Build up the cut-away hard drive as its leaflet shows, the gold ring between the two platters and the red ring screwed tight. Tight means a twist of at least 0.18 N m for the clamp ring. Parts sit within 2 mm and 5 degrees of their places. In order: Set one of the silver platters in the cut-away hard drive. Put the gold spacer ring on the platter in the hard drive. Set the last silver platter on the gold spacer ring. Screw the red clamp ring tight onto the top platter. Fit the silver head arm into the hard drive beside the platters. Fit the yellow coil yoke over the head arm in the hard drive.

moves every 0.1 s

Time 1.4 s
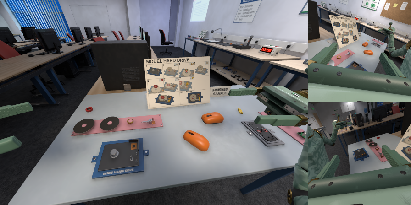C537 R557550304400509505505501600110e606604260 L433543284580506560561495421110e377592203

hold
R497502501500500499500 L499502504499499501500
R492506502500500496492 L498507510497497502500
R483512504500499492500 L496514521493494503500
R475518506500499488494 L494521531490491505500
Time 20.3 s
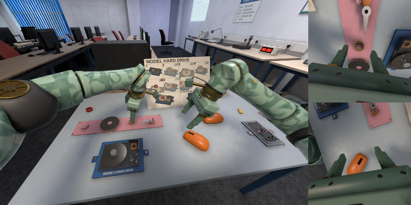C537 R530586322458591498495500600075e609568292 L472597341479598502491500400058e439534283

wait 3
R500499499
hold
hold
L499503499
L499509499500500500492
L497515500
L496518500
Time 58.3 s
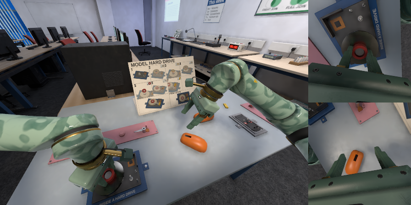C537 R530586322459591498495500600075e610568292 L460603279499600500466500406035e391534265

L503500498500553499500
L502500498500553499500
L502500498500553499500
L502500498500553499500
L502500498500552499500
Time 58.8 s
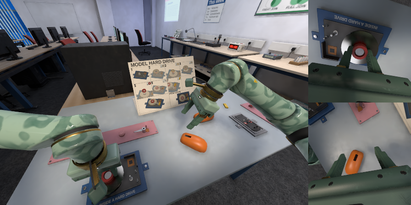C537 R530586322458591498495500600075e610568292 L460603279500600500403500476035e392528265

L502500498500552499500
L502500498500549499500
L502500498500531499500
L502500498500512500500
hold
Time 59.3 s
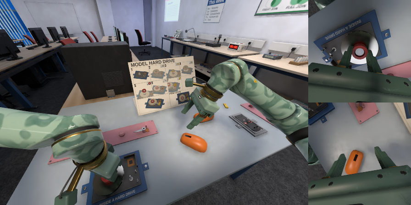C537 R530586322459591498495500600075e610568292 L460603279499600500406499533035e394525265

hold
L500499499500500500500
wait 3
L501499499500500500512
hold
hold
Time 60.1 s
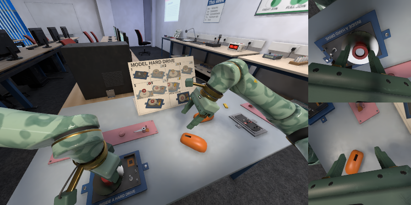C537 R530586322458591498495500600075e609568292 L460603279499600500406499533047e394525265

hold
L500500500500498500500
L500500499500481500500
L501500498500461500500
L501500499500450499500
L500500499500448500500
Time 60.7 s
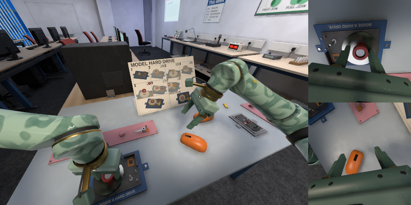C537 R530586322458591498495500600075e609568292 L461603279500600500401500486047e393527265

L500499499500447500500
L500499499500447500500
L500500500500448500500
L500500500500448500500
L500500500500447500500
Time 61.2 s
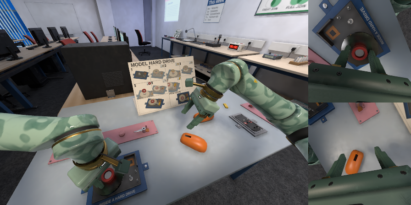C537 R530586322458591498495500600075e609568292 L461603279500600500457500410047e391533265

L500500499500447500500
L500500499500448500500
L500499500500448500500
L500499500500448500500
L500500500500448500500
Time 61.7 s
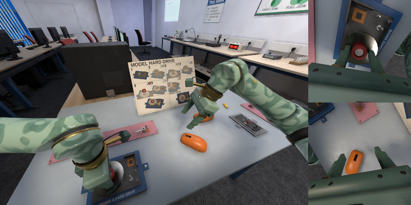C537 R530586322458591498495500600075e609568292 L461603279500600500551500414047e390540265

L500500499500447500500
L500500499500447500500
L500500499500448500500
L500500500500448500500
L500499500500447501500
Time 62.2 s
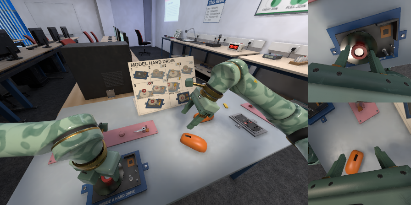C537 R530586322458591498495500600075e609568292 L461603279501600500600499494047e389548265

L500499500500447501500
L500500499500448500500
L500500499500448500500
L500500499500448500500
L500500500500449500500
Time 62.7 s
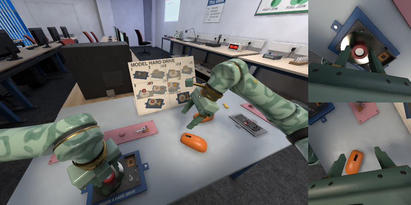C537 R530586322458591498495500600075e609568292 L460603279500600500560500580047e390556265

L500500500500465500500
L500500499500486500500
hold
L500499499500500500483
hold
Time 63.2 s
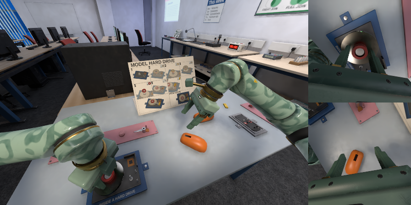C537 R530586322458591498495500600075e609568292 L460603279500600500532500595036e390559265

hold
hold
L500500500500501500494
hold
hold
L500500500500522500500
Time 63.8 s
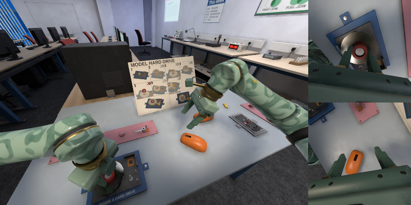C537 R530586322458591498495500600075e609568292 L460603279500600500536500593035e390559265

L500500500500543500500
L500500500500552500500
L500500500500553500500
L500500500500552500500
L501500500500552500500
